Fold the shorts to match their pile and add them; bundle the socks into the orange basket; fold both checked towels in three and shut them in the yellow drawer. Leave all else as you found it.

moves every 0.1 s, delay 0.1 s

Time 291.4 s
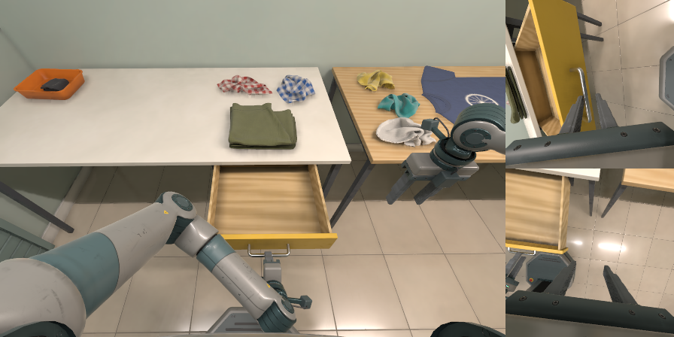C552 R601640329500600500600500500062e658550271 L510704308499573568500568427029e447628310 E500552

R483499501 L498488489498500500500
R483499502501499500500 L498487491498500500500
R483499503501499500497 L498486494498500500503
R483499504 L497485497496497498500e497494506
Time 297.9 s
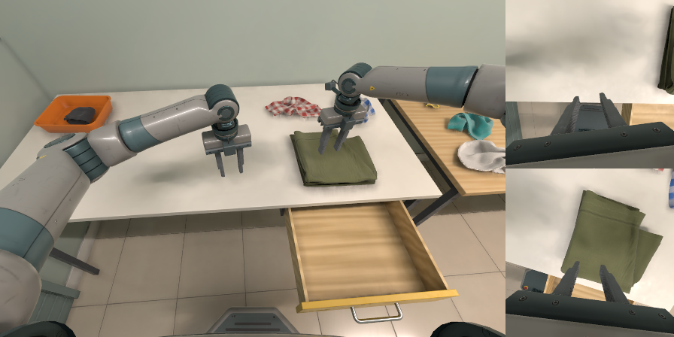C552 R565650385500600500597500526049e616555324 L480651361502600500597498525048e402594327 E500552

B514524497
R502498497501500500500 B509516498
R502499498 B505508500
B504502499
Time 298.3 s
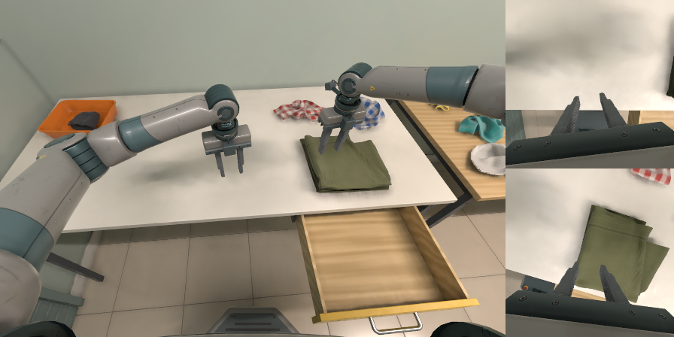C552 R565650385500600500597500526049e618555323 L480651361502600500597498525048e403594325 E500552

B508500497
B515501494
B523502492
B530503490
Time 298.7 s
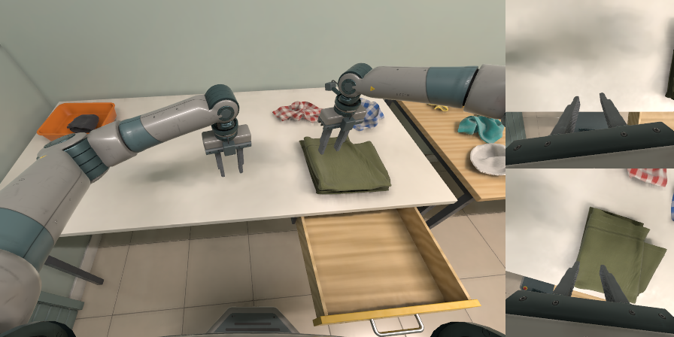C552 R564650386500600501597500526049e616555326 L480651363501600500597499525048e402594329 E500552

B537503489
B542503487
B546504485
B548504483
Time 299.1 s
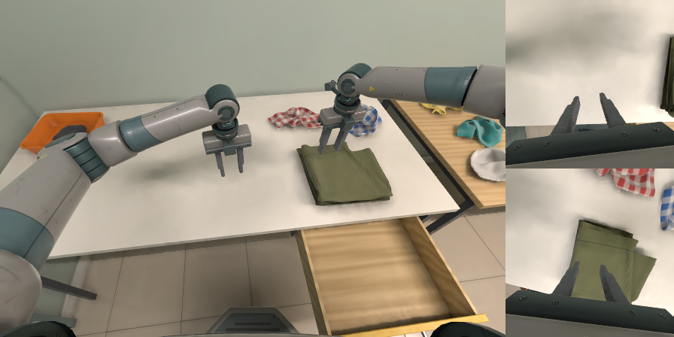C552 R564650386500600500597500526049e617555324 L480651362501600500597499525048e403594326 E500552

B550504482
B552504482
B552504483
B551504483
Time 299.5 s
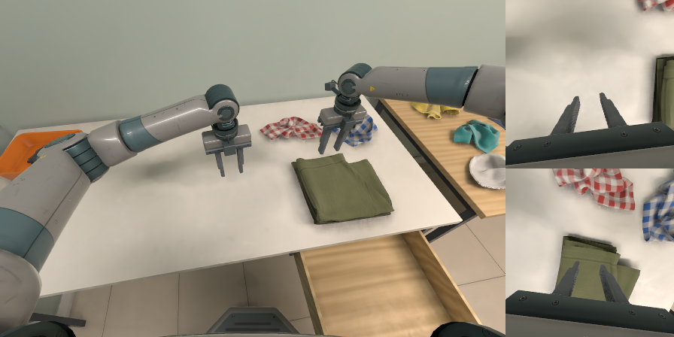C552 R564650386500600500597500526049e617555324 L480651362501600500597499525048e403594326 E500552

B548504484
B545503485
B540503486
B535503488
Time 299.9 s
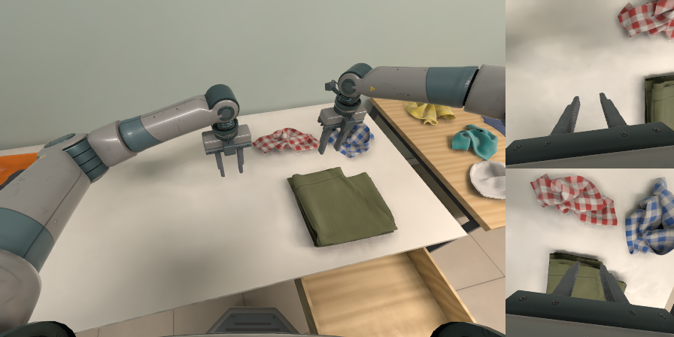C552 R564650385500600500597500526049e617555323 L480651361501600500597499525048e403594325 E500552

B529503490
B522502493
B515501495
hold
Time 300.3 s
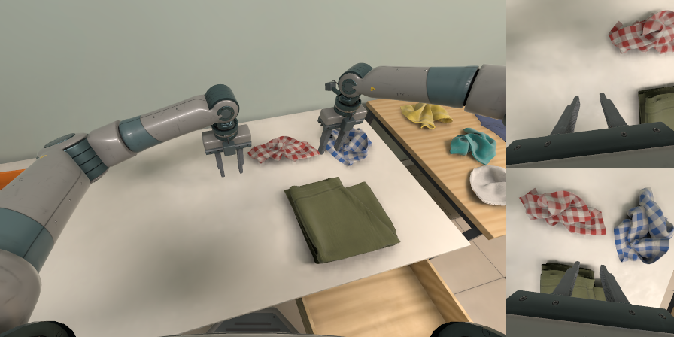C552 R564650385500600500597500526049e617555322 L480651361501600500597499525048e402594325 E500552

hold
hold
hold
hold
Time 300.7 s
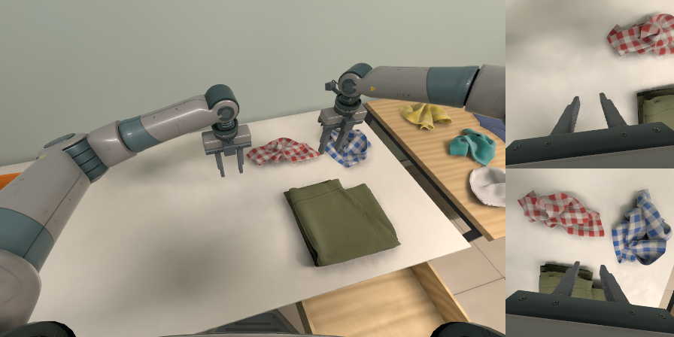C552 R564650385500600500597500526049e617555324 L480651362501600500597499525048e402594326 E500552

hold
hold
hold
hold
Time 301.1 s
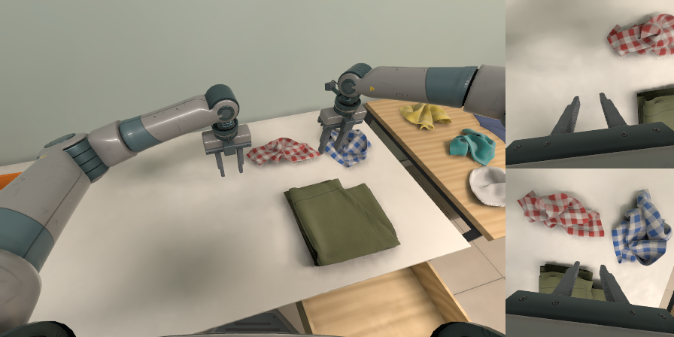C552 R564650385500600500597500526049e617555323 L480651362501600500597499525048e403594326 E500552

E497500
E484500
E469500
E464500
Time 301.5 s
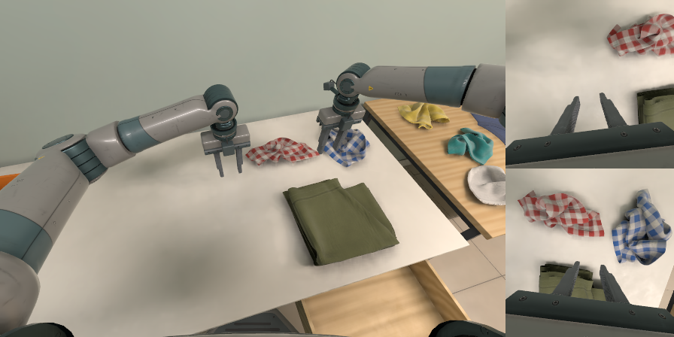C552 R560650387500600500596500529049e614555327 L476651361501600500596499528048e400594323 E498552

hold
hold
hold
hold
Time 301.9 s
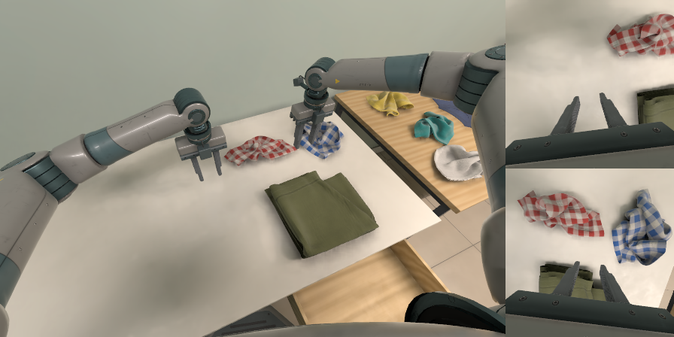C552 R542650393500600500592500539049e603555339 L462651358501600500593499538048e390594312 E492552

hold
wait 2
R498500503 L501500506501500500503
R496502508501500500503 L503502514
R494504516 L505504525502500501500
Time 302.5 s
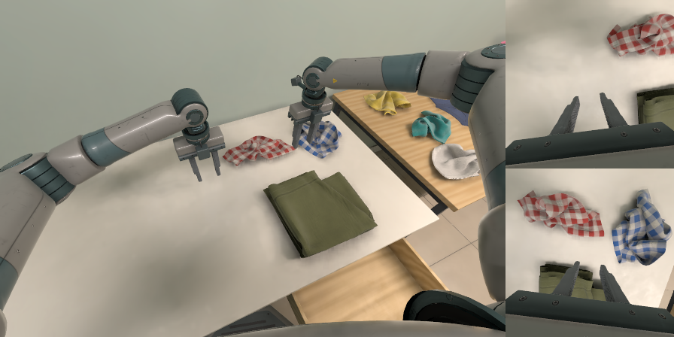C552 R542650394500600500592500539049e602555340 L462651359501600501593498538051e391594312 E492552

R493506522502500501500 L506505533503500502500
R492507527502500501500 L508506541505500502500
R490507529503500501504 L509506546506499503504
R490507531503501501500 L510507548506499503500
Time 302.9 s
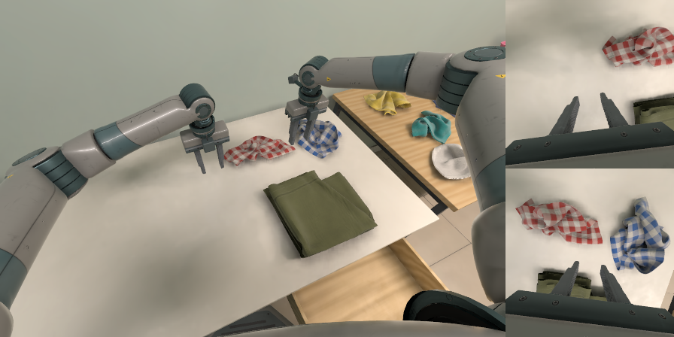C552 R540653401499600502592500539052e597558341 L464653369500600503593499538051e397593315 E492552

R489507531503501501500 L509507549506500503500
R490508531503500501500 L509507549506500502500
R490508531503500501503 L509506549506500502504e539489516
R490507530503500501500 L509506546505500502500
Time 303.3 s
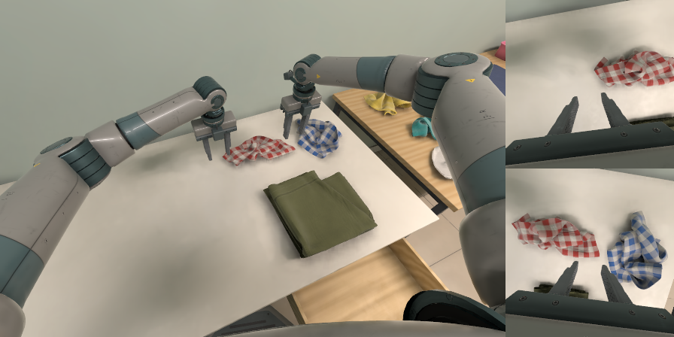C552 R536656412498600504592500539056e588562344 L467656386496600509592500538055e408591321 E492552

R491506527503500501500 L508505542505500502500
R492505521 L507504533505500502500
R494503515502500500500 L505503525
R496501508 L502501514
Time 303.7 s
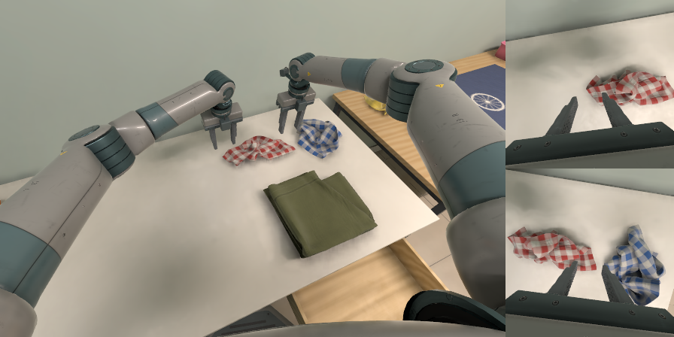C552 R533659422496600507592501539059e576566346 L471659402494599514592500539059e423587325 E492552

hold
hold
hold
hold
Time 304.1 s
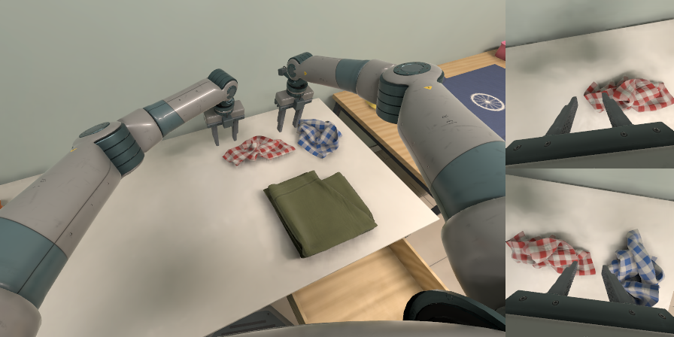C552 R532659424496600507592500539059e574567347 L471659405493599515592500539059e425587326 E492552

L500499499
hold
R501499498501502500500
R502498497501505499500
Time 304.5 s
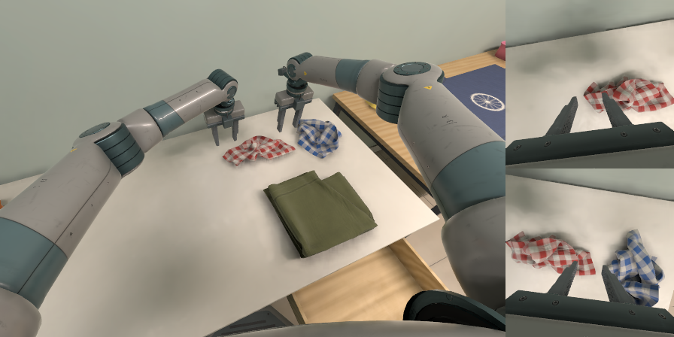C552 R532659424497600508592500538059e575567347 L471659405493599516592500538059e425587326 E492552

R505498496501509498497
R507498496501513498500
R509499495501517497500
R511499494501520497500
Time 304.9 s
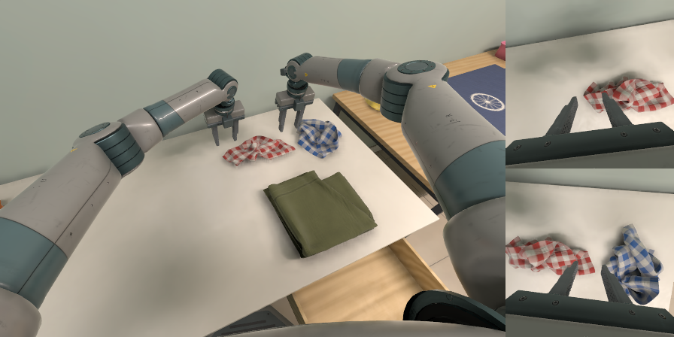C552 R535659423500600509597498525056e577566347 L471659405493599516592500538059e425587326 E492552

R511499494501522496497
R512498493501523496500
R512498494501523496500
R513498494501523496500
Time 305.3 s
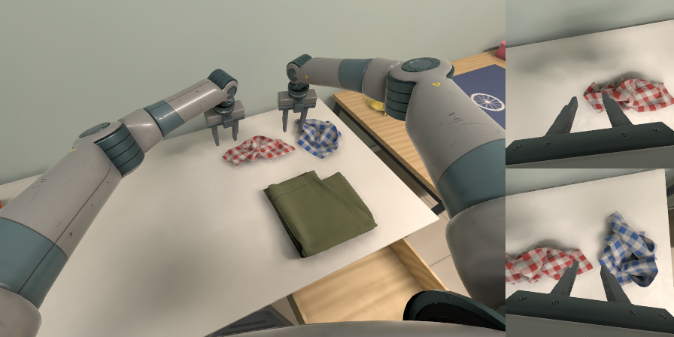C552 R539659422507599509600493498053e578564346 L471659405493599516592500539059e425587326 E492552

R512498494501523497495
R513499493501523497500
R513499493501523496500
R513499494501522496500
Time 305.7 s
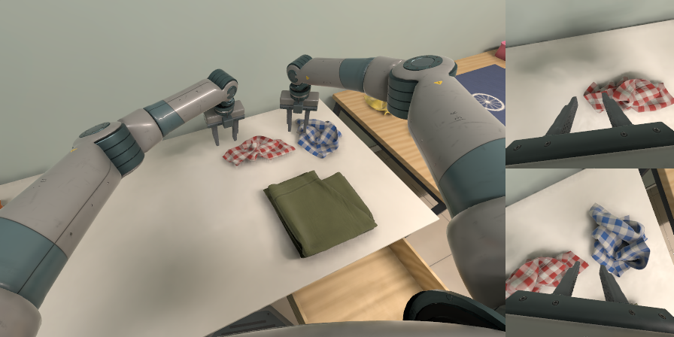C552 R543659420512599508596490474048e578564346 L471659405493599516592500539059e425587326 E492552

R512499494501522496496e490501502
R512499494501523496500e490501501
R512499494501523496500e489501501
R513498494501523496500
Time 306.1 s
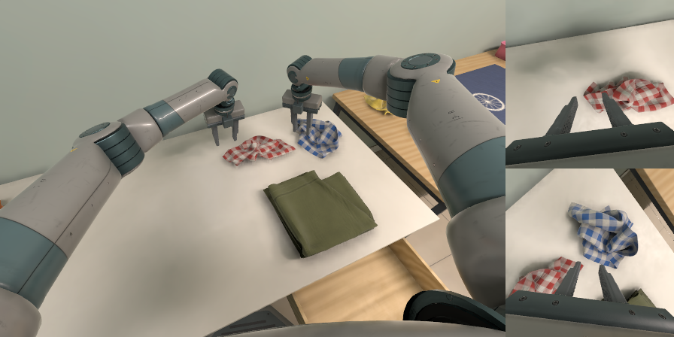C552 R548659419520598504583486446044e577563347 L471659405493599516592500539059e425587326 E492552

R513498494501523496496
R513498494501523496500
R512500494502523497497
R512501495504522498500
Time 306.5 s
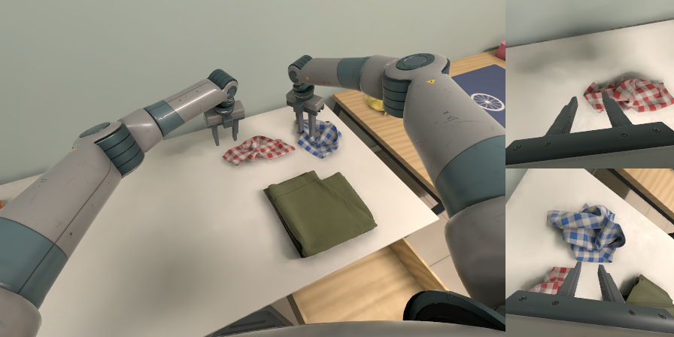C552 R553659417524597500564484425037e575563347 L471659405493599516592500539059e425587326 E492552

R512503495505522499500
R513506495506522500500
R512508496506522500496
R512511496506522500500
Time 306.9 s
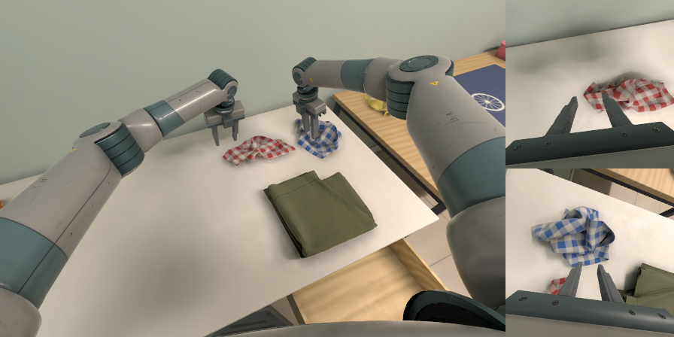C552 R557661416525597499545488411033e578564347 L471659405493599516592500538059e425587326 E492552

R512512496506522500500
R512513496506523500500
R512513497505522499496
R511513497505520499500
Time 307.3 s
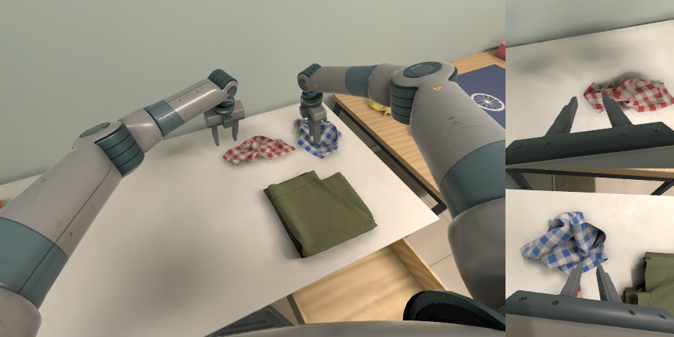C552 R562666415525597499516495401029e581567345 L471659405493599516592500539059e425587326 E492552

R509512497504517500500
R507509498504513500500
R504505498503509500500
hold
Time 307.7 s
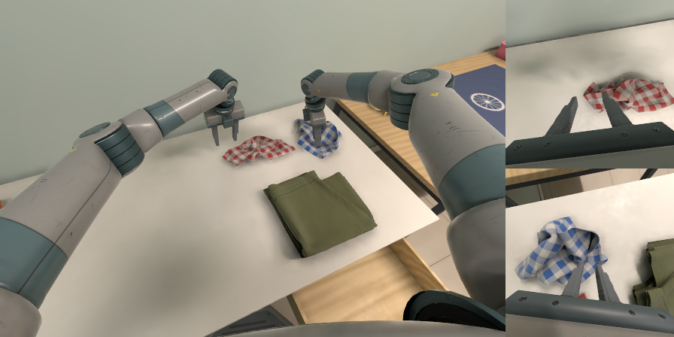C552 R564670415525597499499499400029e581569345 L471659405493599516592500539059e425587326 E492552

hold
hold
R500502499
R501505499
R502510500
